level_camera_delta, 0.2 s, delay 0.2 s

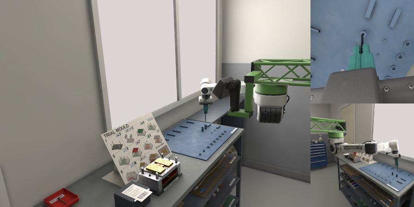R 346 559 1739, 3 97 23, 99 0 -10, 4. Base. Camera 717, -2 26 96, 100 6 0

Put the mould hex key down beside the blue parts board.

R501505498500500500496 B500500500
